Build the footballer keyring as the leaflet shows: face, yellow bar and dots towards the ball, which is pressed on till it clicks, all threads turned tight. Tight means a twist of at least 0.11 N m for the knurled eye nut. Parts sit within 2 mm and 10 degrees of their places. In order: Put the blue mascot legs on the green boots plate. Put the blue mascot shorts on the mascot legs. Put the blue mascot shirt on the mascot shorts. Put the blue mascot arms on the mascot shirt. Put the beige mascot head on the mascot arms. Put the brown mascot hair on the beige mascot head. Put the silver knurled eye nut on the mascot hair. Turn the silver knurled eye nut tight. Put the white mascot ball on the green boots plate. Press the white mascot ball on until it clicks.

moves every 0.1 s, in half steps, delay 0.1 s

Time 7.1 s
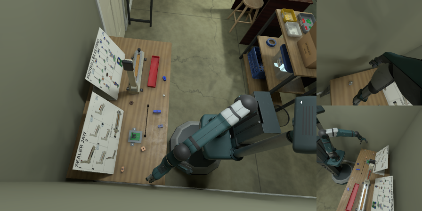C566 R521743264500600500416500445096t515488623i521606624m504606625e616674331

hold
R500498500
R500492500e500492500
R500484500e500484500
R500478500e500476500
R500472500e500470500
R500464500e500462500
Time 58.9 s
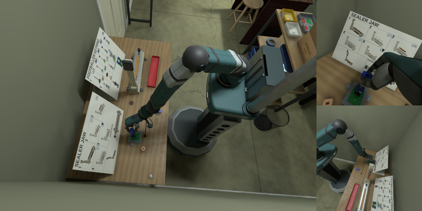C566 R483757325496593463400500509007t515532624i515562625m507544565e549630358

R500500500
R500502500
R500508500
R499516497
R499518497
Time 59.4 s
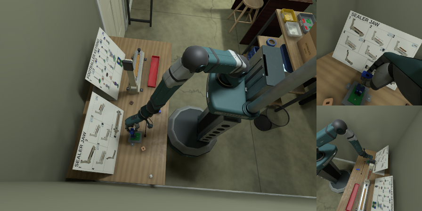C566 R483758325496593463400500509007t515532624i515562625m507544565e549630358

R500518500
R499518502
R501520503
R502532501
R500542500
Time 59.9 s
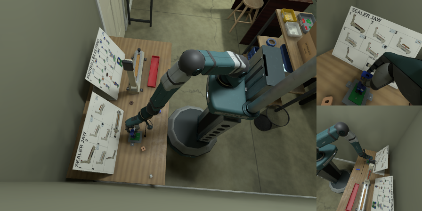C566 R483764324496593463400500509007t515532624i515562625m507544565e546636357

R500550500
R499548502
R501538503
R499524502t501505499i501495499
R500512500t500502500i500498500
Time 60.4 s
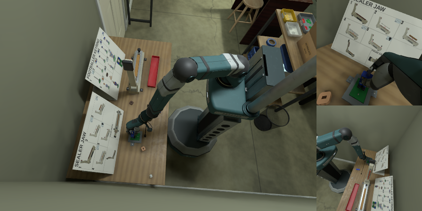C566 R483775324497593463400500509007t515532624i515562625m507544565e542645356

Rt500499500i500501500
Rt500497500i500503500
Rt500495500i500505500
Rt500491500i500509500m500499503
Rt501493500i500506500m500498504
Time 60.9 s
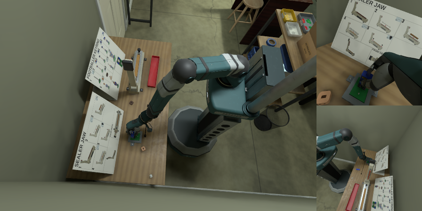C566 R483776324497593463400500509015t515526625i515568626m507544565e542646355

Rm500500506
Rm500500506
hold
Rm499500503
hold
hold
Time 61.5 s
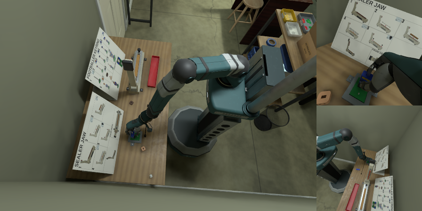C566 R483776324496593463400500509021t515522624i515571626m506543573e542646355

R500482500503498499500t500494500i500506500m500500501
R502466504
R510462518507494504500
R519468533515488507500
R534478555526476512500
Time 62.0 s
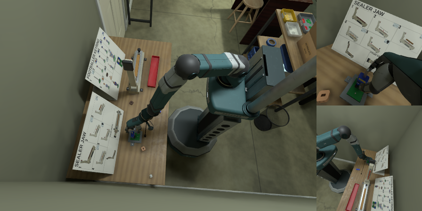C566 R485770327496594467400498505029t515517624i515577626m506543574e544640357

R550490574537466516500
R560502585547456520500
R564510583554450520500
R567516578557448519500
R572522573557448519500
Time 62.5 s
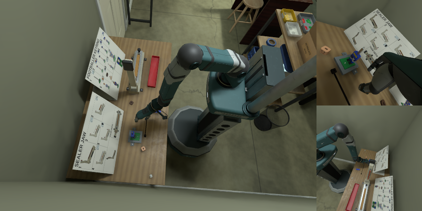C566 R500769350484598507409488461029t515516624i515577626m506543574e545633365

R576524571553452517500
R573526567547460515500
R565524558536472511500
R554520546525482506500
R540514534514492504500
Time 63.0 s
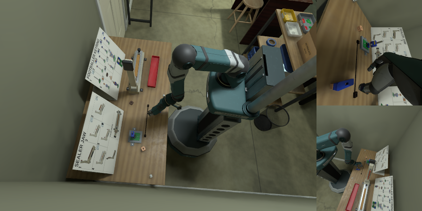C566 R518775367466588534428499431030t515516624i515577626m506543574e540640369

R529512525506500501500
R517506515
hold
hold
hold
R508512495506490506500
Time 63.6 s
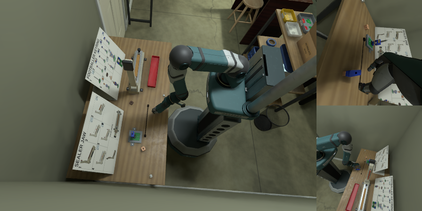C566 R522776370465587536428500431030t515516624i515577626m506543574e539643370

R515522488512482515500
R517532487517474522500
R516536489519474526500t500508500i500493500
R511534493518480521500t500514500i500487500
R505526496510486514500i500487500
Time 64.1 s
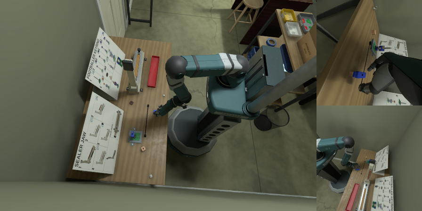C566 R525783368446575538442499419025t515520625i515574626m506543574e535661365

R503516499505494508500t499512500i500487500
Rt500504500i500493500
R500500500t500503500i500494500
Rt501501499i501495498m500500499
R500500500499502497500m500500498
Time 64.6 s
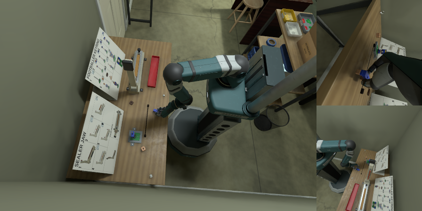C566 R525786368441571539445500416008t515530625i515562627m506543574e534665365

R497498501491510485500t500502499m500500497
R494496501479522473500i500498499m500500497
R492494502468538464500
R491494504462548459500
R491494504459556465500
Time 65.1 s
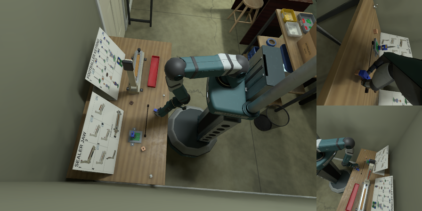C566 R524786368465587534429499429008t515529624i516560625m506544571e536652368

R492496505457560471500
R493498507458562476500
R495498508458564481500
R496498507455564488500
R497500508457564494500
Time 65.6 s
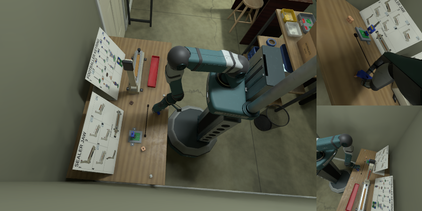C566 R524785368499600505402500479008t515529624i516560625m506544571e537646373

R501502510455564500500
R503502511454564506500
R505504510453560511500
R506504509454554513500
R506504506462542516500
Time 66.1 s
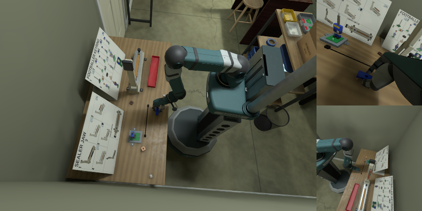C566 R524786369487593466406500535008t515530624i516560625m506544571e534655378

R504504505470530514500
R502502504483516508500
R502500501
hold
hold
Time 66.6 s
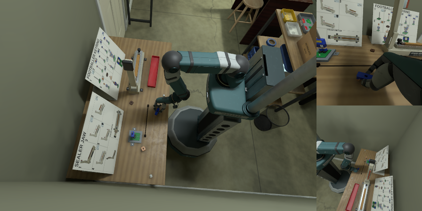C566 R524786369472584454415500552008t515530624i516560625m506544571e533661378

Ri500499500
Rt500501500
Rt500499500i500501500
Rt500496500i500503500
Rt500494500i500506500
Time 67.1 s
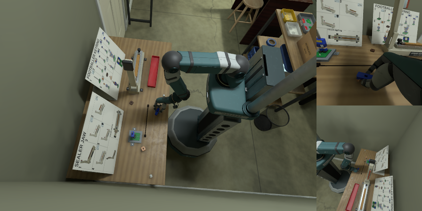C566 R524786369472584454415500552008t515529625i516561625m506544571e533661378

Rt500493500i499509500m500500502
Rt500497500
Rm500500502
Rm500500502
hold
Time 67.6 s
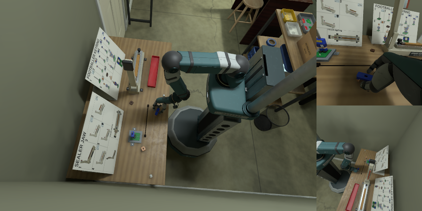C566 R524786369472584454415500552019t515523624i515570625m506544573e533661378

R500500500502498501500
R498498499510490495500
R496496495521480489500
R497496493524476489500
R497498493520478491500
R498500496510486495500
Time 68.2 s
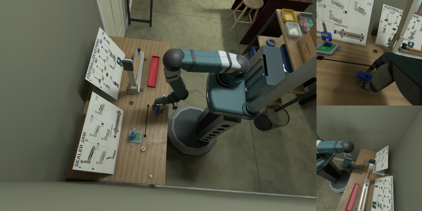C566 R524786368484591463408500540019t515523624i515570625m506543574e534654377

R498500499504496498500
hold
R499500502500500500500t500507500i500494500
R500500500t500503500i500496500
Rt501506499i501494499m500500498
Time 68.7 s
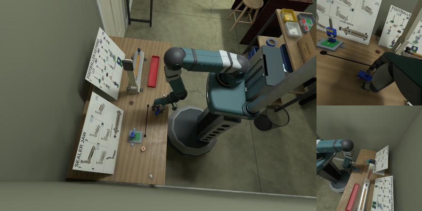C566 R524786368487593465407500536017t515524625i515569625m506543574e534653377

Rt500505500i500495500m500500501
Rt500504500m500500501
Rt500503500m500500501
Rt500504500i501495500
Rt500502499i500497499
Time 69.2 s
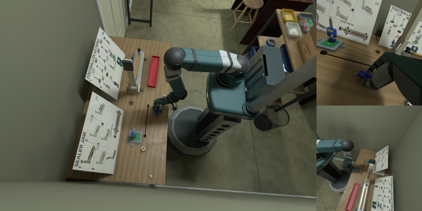C566 R524786368487593465407500536007t515531624i515562626m506543574e534653377

Rt500506498i501493498m500500497
Ri501494498
Rt501507498i501494498m500500497
Rm500500497
Rm500500497
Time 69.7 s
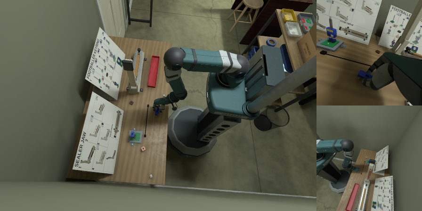C566 R524786368487593465407500536006t515532624i516561625m506544571e534653377

Rm500500497
hold
R500496500m500500497
R500480500
R498458499
R490430494500498500500m500501498
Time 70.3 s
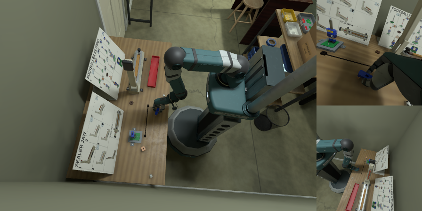C566 R524784368487593465407500536006t515532624i516561625m507544567e535652377

R477410483500496500500
R458406469500492500500
R442412454500490500500
R430426442500488500500
R423440431500486500500
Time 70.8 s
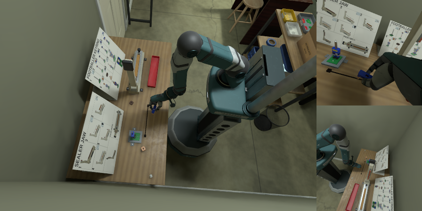C566 R516762362488593465405500531006t515532624i516561625m507545565e546627374

R421456422501484498500
R421466415500484500500
R423476412500486500500
R429486410500486500500
R439496417500488500500
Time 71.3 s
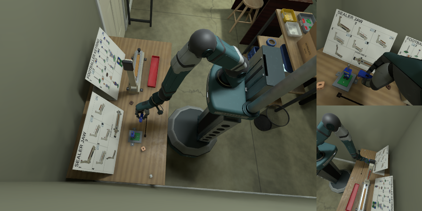C566 R495751342494593464402500518006t515532624i516561625m507545565e554620367

R451504427499490502500
R466512448499492502500
R480516468
R492512486
hold
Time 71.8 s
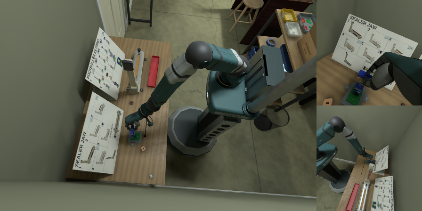C566 R483753325497593463400500509006t515532624i516561625m507545565e551626359

hold
R500498500
R500502500
R500516500502498501500
R500528500504496500500
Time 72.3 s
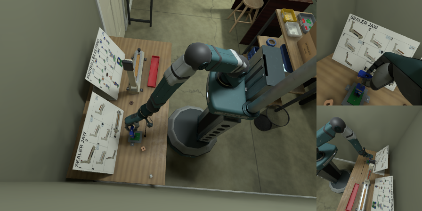C566 R483755325497593463400500509006t515532624i516561625m507545565e550628359

R499532497504496500500
R501530498503496499500
R502526501
R499520502
R499518502
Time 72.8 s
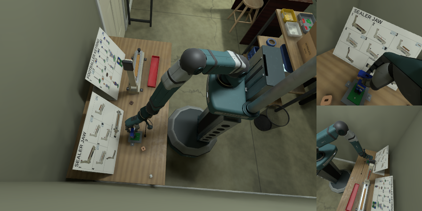C566 R483762325498594465400500506006t515532624i516561625m507545565e547633357

R502522501
R502532501
R500542500
R500538500
R500528500t501505499i501495499
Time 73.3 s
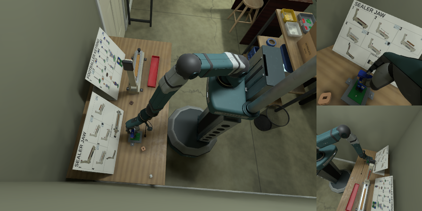C566 R483771325498594465400500506006t515532624i516561625m507545565e544641356

R499514502t500502500i500498500
Rt500499500i500501500
Rt500497500i500503500
Rt500495500i500505500
Rt500492500i500509500m500500502
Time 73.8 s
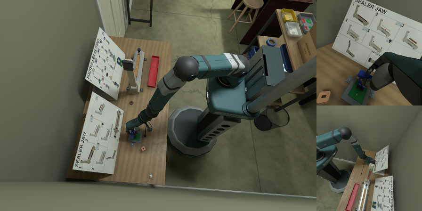C566 R483772325498594465400500506009t515530624i516563625m507545565e543642356

Rt500494500i500506500m500499507
hold
Rm500499506
Ri499500500m500500504
hold
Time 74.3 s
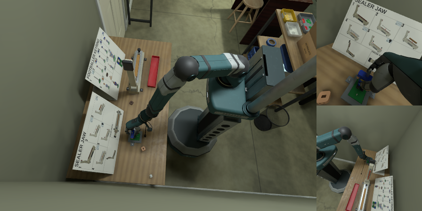C566 R483772325498594465400500506019t515523624i515570625m507543573e543642356

hold
R500484500t500498500i500502500
R501466498503498499500
R506454494509488501500
R514454485515478502500
R524470473521468504500
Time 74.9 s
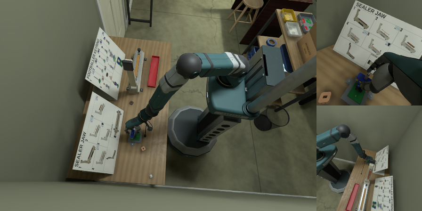C566 R484767324499595468400499503021t515522624i515572625m507544574e545637356

R534488460524460503500
R542508456527458503500
R543522458524460503500
R538530465515470502500
R534532469509480501500
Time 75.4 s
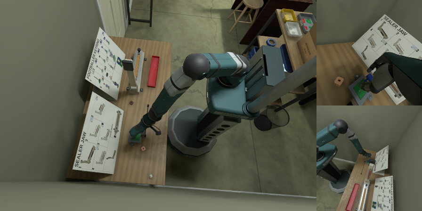C566 R493766315503600491406499466022t515522624i515572625m507544574e550634349

R534540472503488499500
R536548473500490500500
R528546478
R516536486500496500500
R509520494
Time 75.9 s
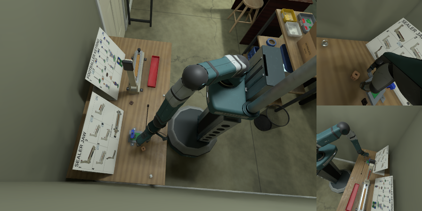C566 R501777309503600493410500457022t515522624i515572625m507544574e549642343

hold
hold
hold
R496512488
R492524479500498500500
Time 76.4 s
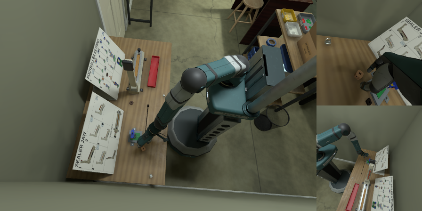C566 R502779309503600493410500456022t515522624i515572625m507544574e549643343

R492534476500496500500
R495540482t500506500i500494500
R497536489499498502500t500501500i500498500
R499526494t500502500i500497500m500500498
R500514500t500504500i500495500m499500500
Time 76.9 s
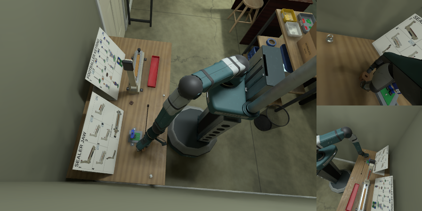C566 R500787304504600494411500454017t515525624i515569626m507544574e548652340

Rt500504500
Ri500495500m500500501
Rt500504500i500496500
Rt499500500i500498499
Rt500502500i500497499m500500499
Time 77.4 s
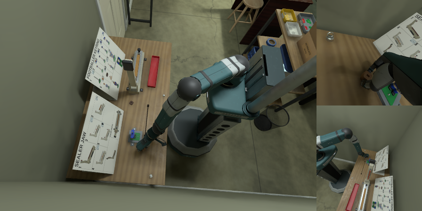C566 R500789304503600493411500454012t515528624i515564626m507544574e547654340

R500500500498502499500t500503499i500496499m500500498
R499500502489516495500m500500497
R498500503478532491500
R500502507467546489500
R501504510460552489500
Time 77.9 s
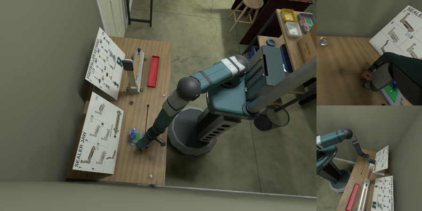C566 R500789304506597478403500474011t515528624i515563626m507544571e546655340

R502504508462544493500
R501504506471532498500
R501502506484516499500
hold
R500500500
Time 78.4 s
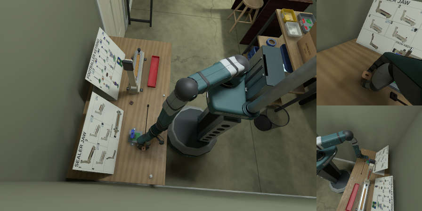C566 R500789304501590456400500498011t515528624i515563626m507544571e545658341

R500502500500500500500
R500498500t501505499i501495499m500500499
R500478500t501507499i501493499m500500497
R497452501i501493498
R489420510503500499500m500500497
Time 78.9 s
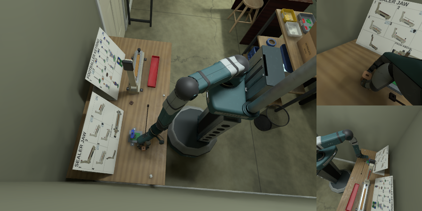C566 R500785304501590456400500498011t515528624i515563626m507544569e546653342

R478398524504502500500m500500497
R461396544507504500500m500500497
R447408559507508500500
R442432565507510500500
R447452566506510499500
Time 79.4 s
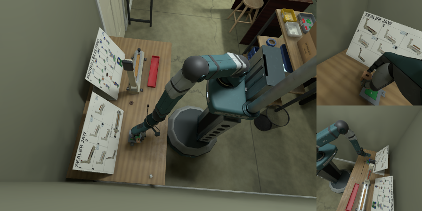C566 R491762314498592460400500503011t515528624i515562625m507544565e549635350

R459472554503510499500
R472484541503508499500
R485494524
hold
hold
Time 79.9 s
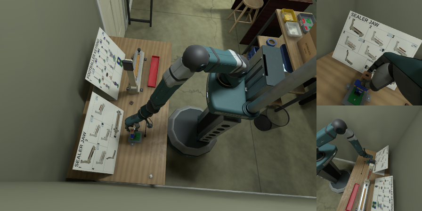C566 R483757325497593463400500509011t515528624i515562625m507544565e549629358

hold
R499508502499502502500
R501514503497504501500
R501518503
R500518500
R500516500
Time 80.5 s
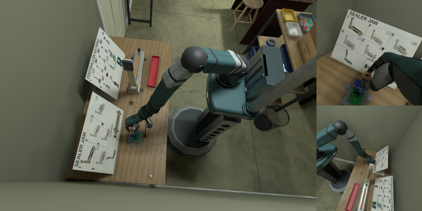C566 R483760325496592462401500511011t515528624i515562625m507544565e547632358

R500518500
R500526500
R500532500
R500530500
R500520500
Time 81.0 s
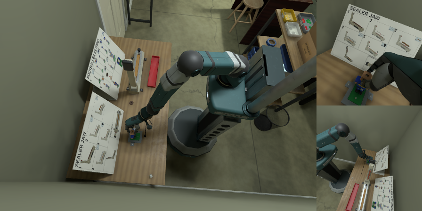C566 R483765325496592462401500511011t515528624i515562625m507544565e545637357

R500510500
hold
hold
Rt500508498i501494499m500501499
Rt500503500i500501501
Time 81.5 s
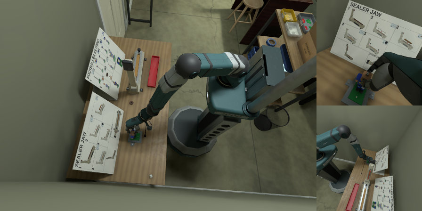C566 R483768325496592462401500511011t515528624i515562625m507544565e544639357

Rt499489502i499516502m500500502
Rt500472502i499527502m500499505
Rt500464499i499531499m500497506
Ri501528496m499499507
Rt500483496i501517496
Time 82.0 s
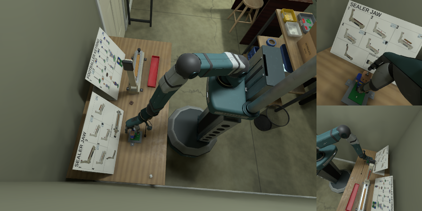C566 R483768325496592462401500511047t515505627i514589628m507543569e544639357

hold
hold
hold
hold
R497506517500502500500t500510502i500495502
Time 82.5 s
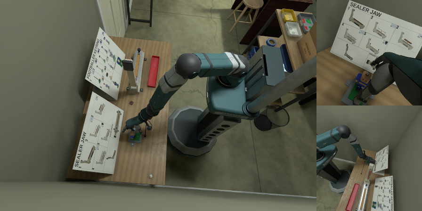C566 R483768325496592462401500511072t515488623i515605624m506543574e544639357

R493512538500506500500t500516501i500489502
R487518563500512500500t500515499i500489501
R485524585500516500500t500511495i500488497
R484530601500520500500t500510488i500490492
R487532607500520500500t501511484i501487483
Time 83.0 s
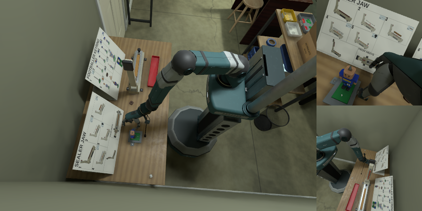C566 R480773340492593463402500520046t515506622i515590624m506543574e541641363

R490534610502520501500t501510487i501489485
R494534612503520499500i501490490
R498534612503522499500i500497497
R503532608500522500500t500503499i500497499
R508528597500518500500t500503499
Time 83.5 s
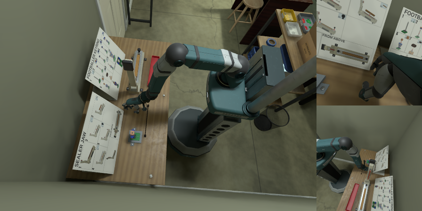C566 R478782368486593466408500539027t516518607i516575608m506543574e536648378

R508522581502514501500t500502500
R508518559502512501500t500501500i500498500
R505512541500508500500t500499500i500500501
R504506524t500501500i500498500
Rt501500500i500501500
